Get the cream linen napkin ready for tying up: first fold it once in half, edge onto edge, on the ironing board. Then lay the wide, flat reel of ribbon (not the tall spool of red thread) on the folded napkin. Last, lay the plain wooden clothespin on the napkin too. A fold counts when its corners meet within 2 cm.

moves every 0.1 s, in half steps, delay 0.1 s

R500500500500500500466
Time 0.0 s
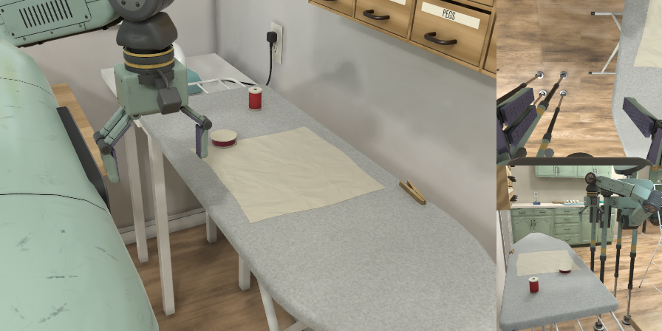C529 R471595416500600500590500543120e387563433

R503502513500502500500
R506504533502504500500
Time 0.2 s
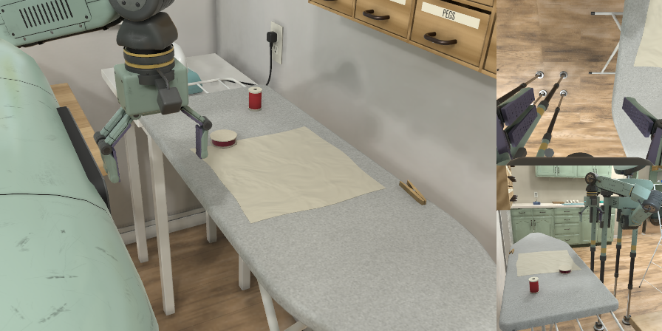C529 R471595417500600500590500543115e387563433

R512510559504506501500
R516514582504510501500
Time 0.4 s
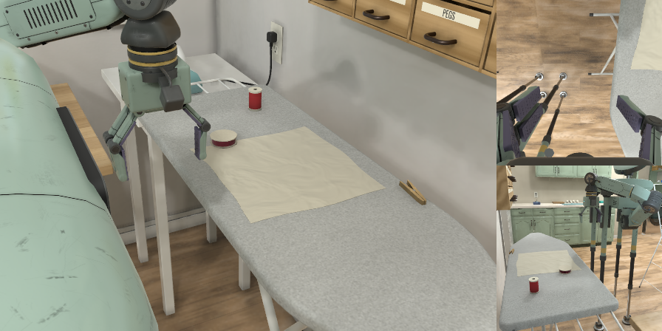C529 R472596423500600501591500541098e388564434

R519516598504512501500
R520516608506512501500
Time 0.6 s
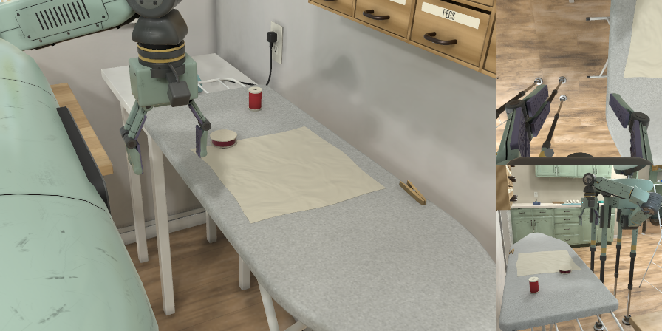C529 R474598433499600502593500537086e390567436

R522516609508512502500
R524518611508514500500
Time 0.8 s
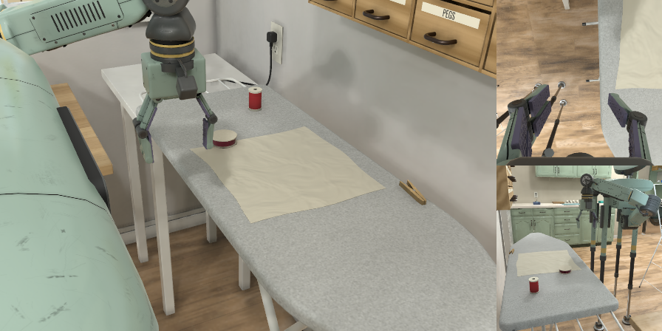C529 R476599444498600504594500533086e392569437

R522522609508514500500
R522522609508512500500
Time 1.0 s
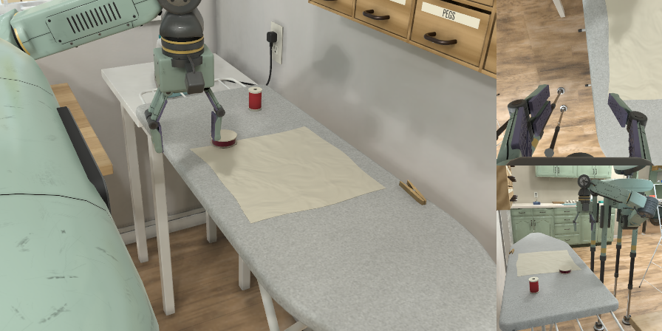C529 R478601455499600506596500528086e395571438

R524524611508512500500
R524526611508514500500
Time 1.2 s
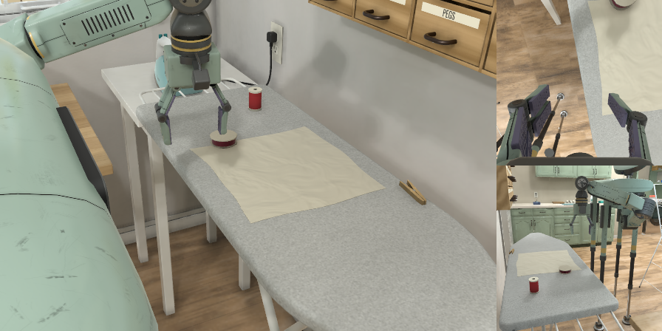C529 R481604467499600508597499524086e400573439

R523528607508514502500
R523528607508512500500
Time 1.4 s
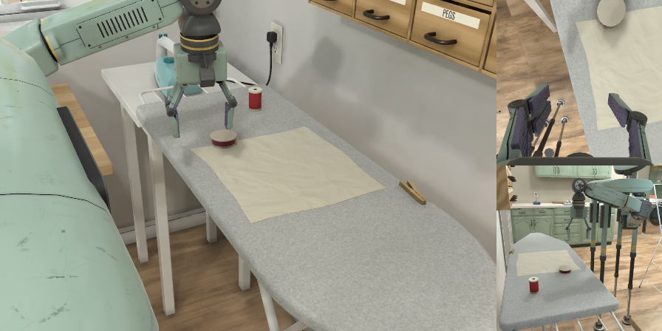C529 R483607478498599510598500519086e405574440

R523530607508512500500
R521534606508514500500
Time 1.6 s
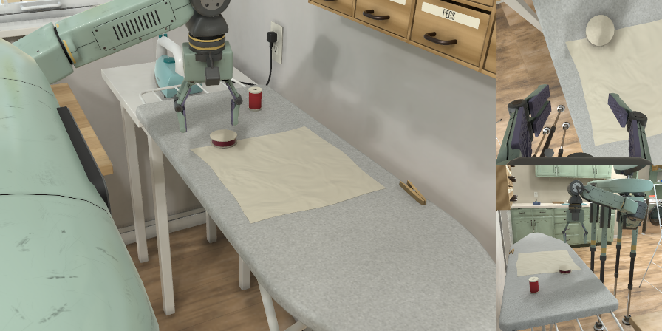C529 R485610489498599512599500515086e411576441

R523534605508514500500
R522532600508512500500
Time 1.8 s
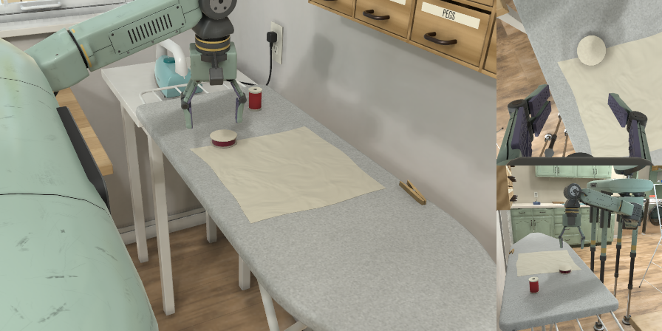C529 R487613500499599514600500509086e418578440

R518528583508510500500
R513520561506508500500
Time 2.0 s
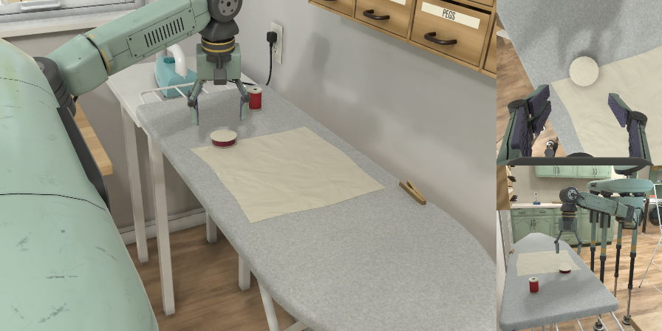C529 R489617509499599515600500506086e427580439

R510508535
R506502516
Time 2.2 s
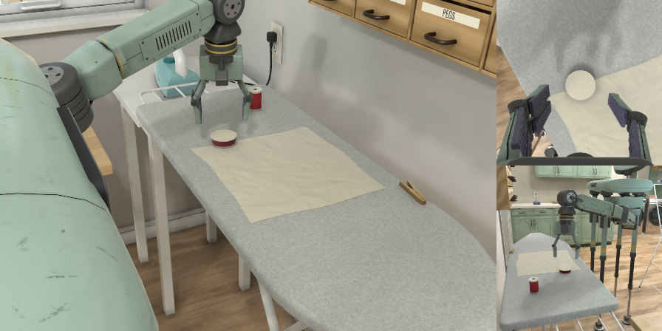C529 R490618513499599516600500504086e432581438

hold
R500500502502500500500
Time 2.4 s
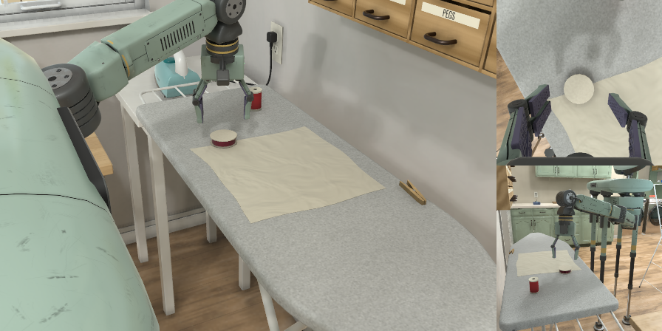C529 R490618514499599517600500504086e433581438

hold
R502508500
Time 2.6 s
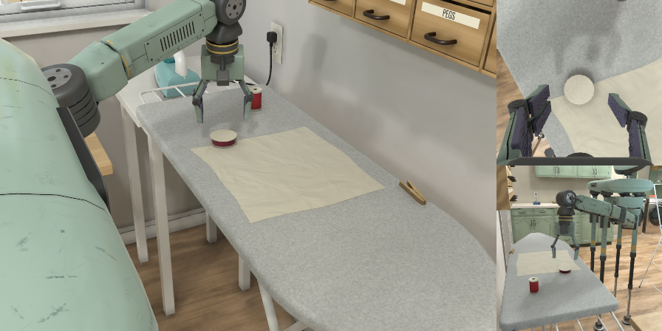C529 R490618514499599517600500504086e433581438

R502522500
R500534500
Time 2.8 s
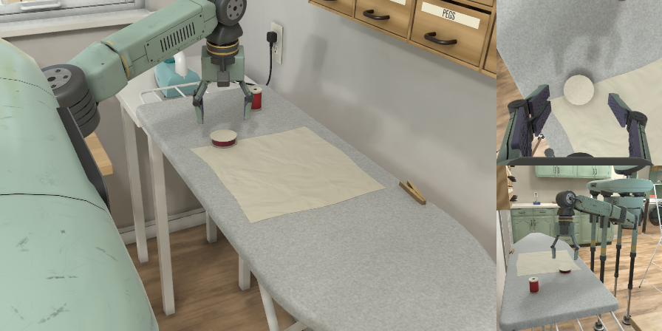C529 R491620514499598517600500504086e432582438

R500536502
R500534502
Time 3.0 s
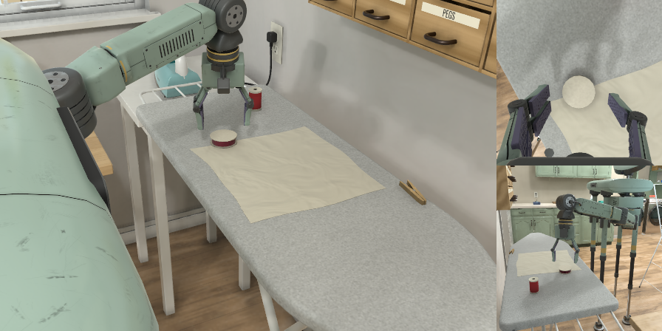C529 R490624514499598517600500504086e430584439

R501530504
R499528504
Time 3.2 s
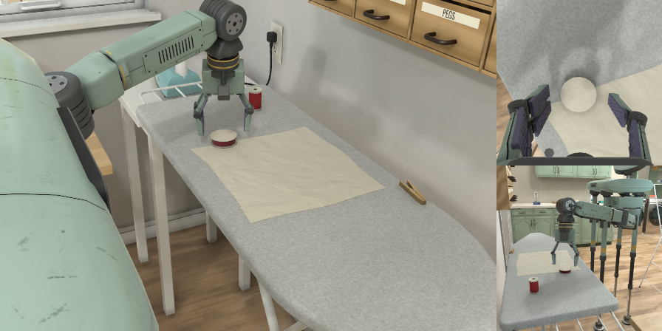C529 R490627514499598517600500504086e429585440

R499526504
R499518504
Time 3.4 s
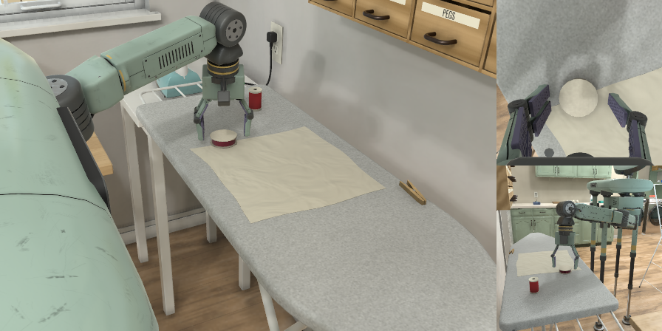C529 R490630515499598517600500504086e429587440

hold
hold
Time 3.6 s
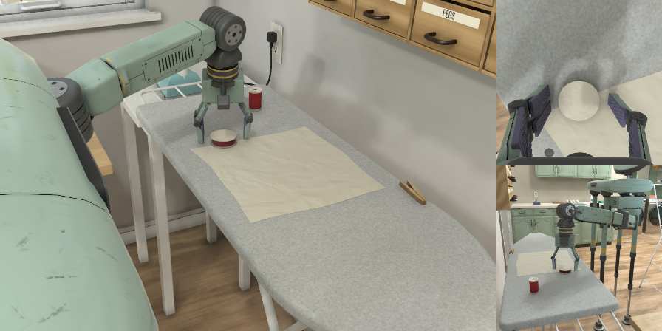C529 R490631515499598517600500504086e429587440

R500500498500500500464
hold
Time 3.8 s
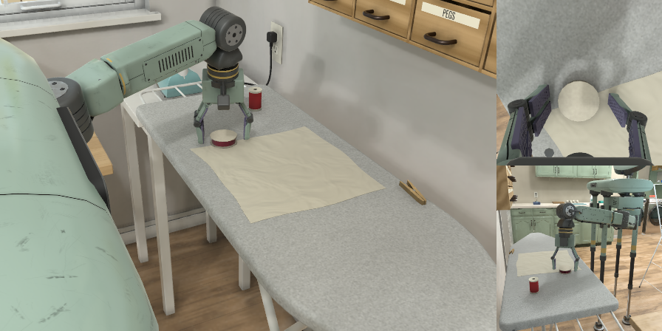C529 R490631515499598517600500504086e429587440

R500500500
hold
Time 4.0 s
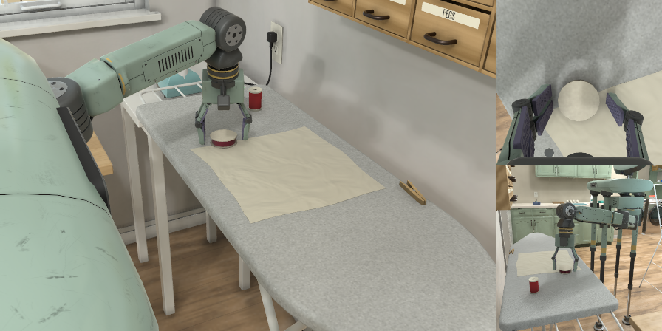C529 R490631515499598517600500504073e429587440

hold
hold
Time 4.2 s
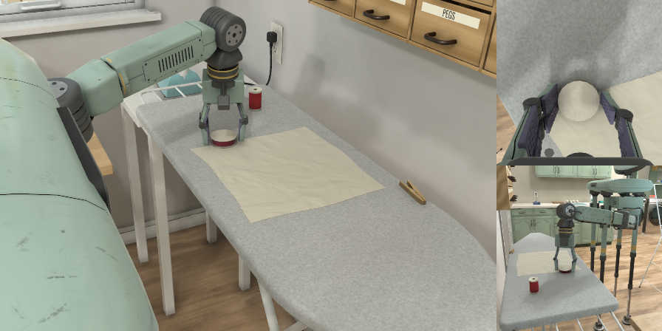C529 R490631515499598517600500504059e429587440

hold
hold
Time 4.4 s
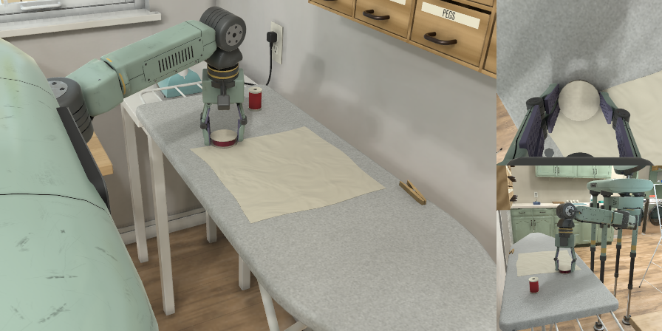C529 R490631515499598517600500504059e429587440

hold
hold
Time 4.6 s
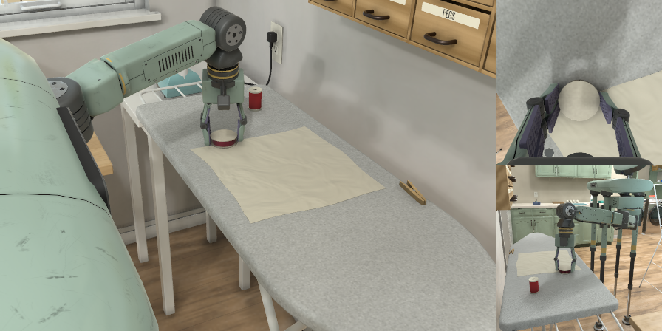C529 R490631515499598517600500504058e429587440

hold
R500494500
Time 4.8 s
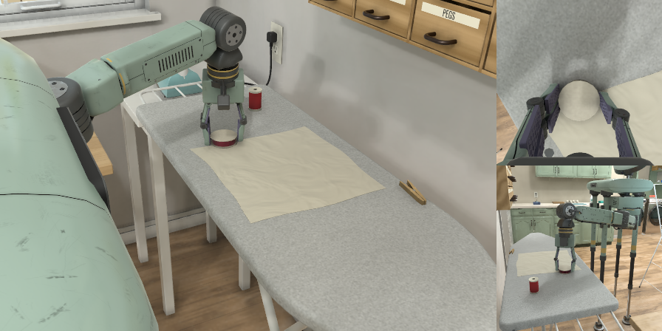C529 R490631515499598517600500504058e429587440

R500484498
R501470494
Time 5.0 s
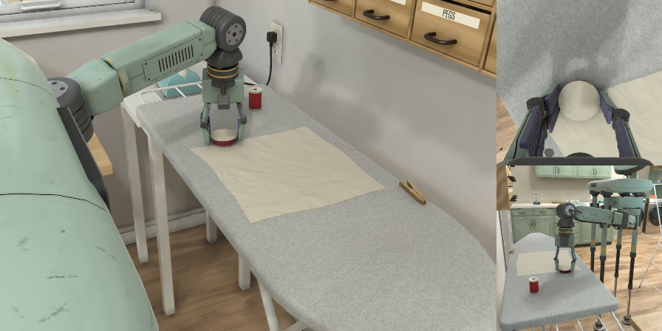C529 R490629515499598517600500504058e429586440

R500458492
R500462494
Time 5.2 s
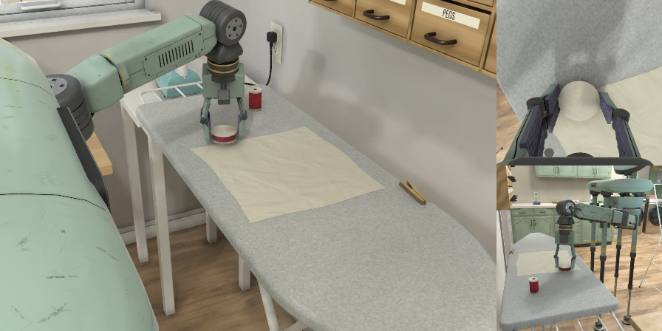C529 R490625514499598517600500504058e430584440

hold
hold
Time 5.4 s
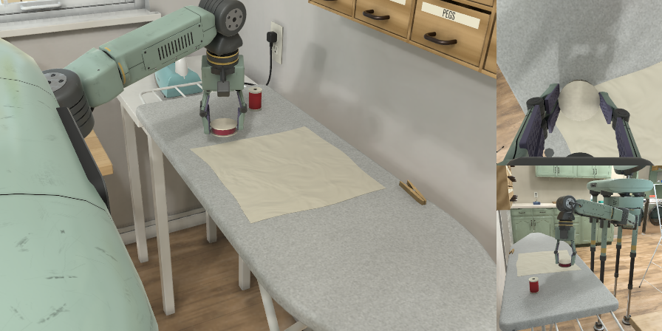C529 R490623513499598517600500504058e430583439

R500500500
hold
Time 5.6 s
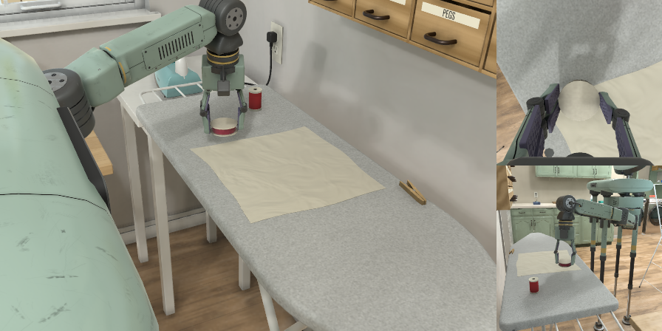C529 R490623513499599517600500504058e430583439

R492498506
R478500515
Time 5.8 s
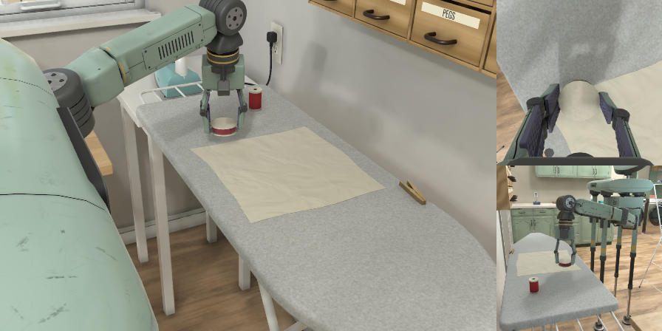C529 R490623514499598517600500504058e430583439

R458502527
R443502537
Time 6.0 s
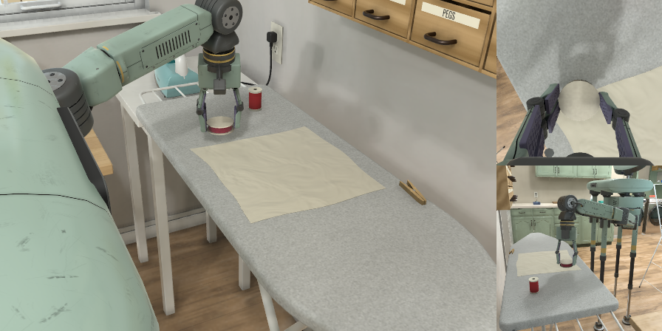C529 R486623516499598517600500504058e428583440

R432506547
R431512546
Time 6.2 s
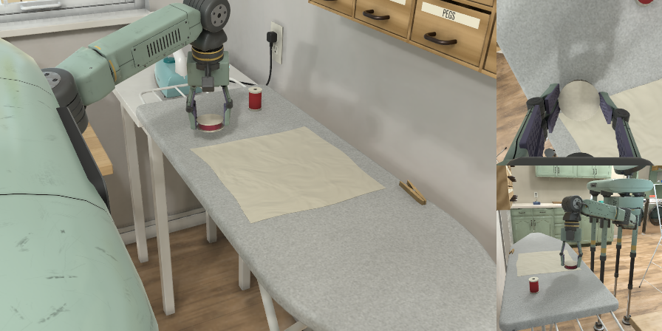C529 R479623521499599517600500504058e427583440

R443520537
R466528522
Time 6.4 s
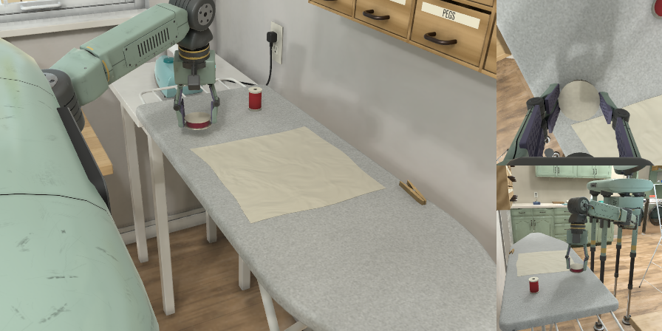C529 R473625525500599517600500504058e425584441

R485530511
R495528505500500500511
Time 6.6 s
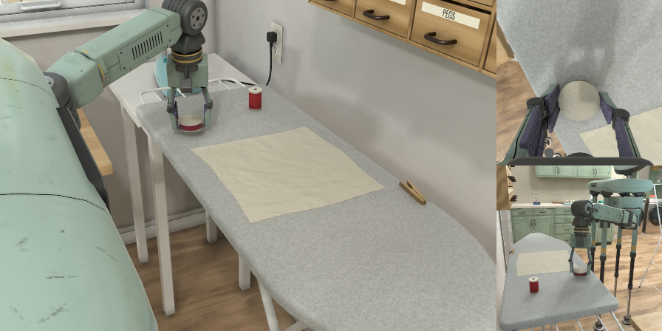C529 R471629526499599517600500504058e423586442

R498518501
hold
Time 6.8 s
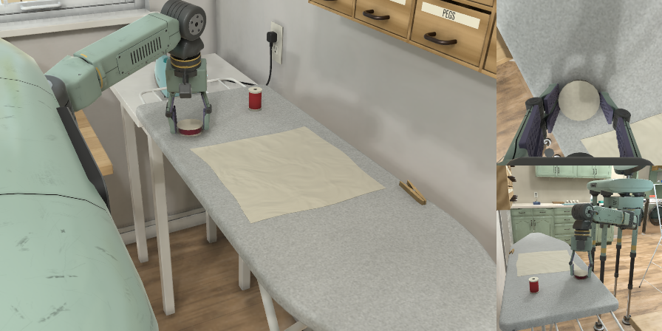C529 R471631527499599517600500504066e422587442

hold
R500500500500500500509
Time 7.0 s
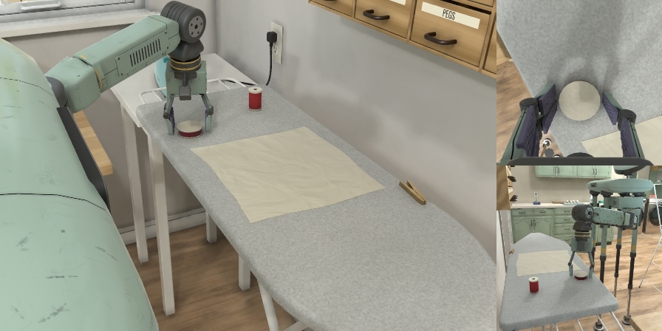C529 R471631527499599517600500504069e422587442

hold
hold
